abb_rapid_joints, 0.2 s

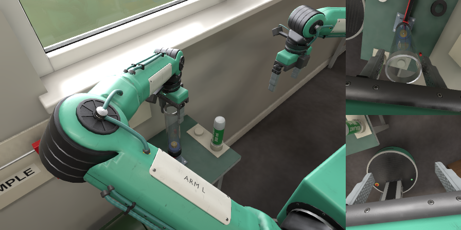R joints 114 52 -87 123 -65 99 -106, 431 -211 341, 0 1 -100, 0 -100 -1, 110. L joints 133 31 -128 102 124 -72 156, 569 167 293, 0 -1 -100, 97 23 0, 66. Torso joints 493. Base. Camera 98 443 844, 60 -36 -71, -55 -83 -5
T_ROB_R: MoveAbsJ [114.1,52.5,-87.0,123.5,-65.5,99.4,-106.4], vmax, fine, tool0;
T_ROB_R: g_MoveTo 110.0;
T_ROB_L: MoveAbsJ [132.7,31.1,-128.3,101.8,123.7,-72.4,156.5], vmax, fine, tool0;
T_ROB_L: g_MoveTo 66.5;
Set_torso [492.6];
Set_base [0.0,0.0,0.0];

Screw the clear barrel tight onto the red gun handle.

T_ROB_L: MoveAbsJ [132.7,31.2,-128.2,101.8,123.7,-72.4,156.1], vmax, fine, tool0;
T_ROB_L: g_MoveTo 44.5;
Set_base [0.1,0.0,0.0];
